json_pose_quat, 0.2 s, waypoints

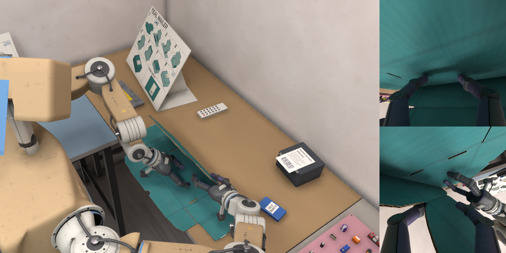R 475 -110 81, 16 93 -34, -90 28 33, 52, tips 0 -34 146, 0 34 147. L 457 -24 17, 62 -28 -74, 40 92 -1, 59, tips 0 38 146, 0 -38 146. Base. Camera -59 -659 1019, 47 56 -68, 78 -62 3
{"right": {"position": [0.475, -0.110, 0.081], "rotation": [0.368, -0.407, 0.710, 0.441], "gripper": 0.052, "thumb": [0.000, -0.034, 0.146], "index": [0.000, 0.034, 0.147]}, "left": {"position": [0.457, -0.024, 0.017], "rotation": [0.354, 0.190, 0.913, -0.077], "gripper": 0.059, "thumb": [0.000, 0.038, 0.146], "index": [0.000, -0.038, 0.146]}, "base": [0.000, 0.000, 0.000]}

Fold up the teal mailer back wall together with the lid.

{"right": {"position": [0.463, -0.110, 0.071], "rotation": [0.379, -0.405, 0.712, 0.430], "gripper": 0.048, "thumb": [0.000, -0.031, 0.145], "index": [0.000, 0.035, 0.146]}, "left": {"position": [0.456, -0.024, 0.009], "rotation": [0.346, 0.193, 0.915, -0.076], "gripper": 0.062, "thumb": [0.000, 0.040, 0.147], "index": [0.000, -0.038, 0.147]}}
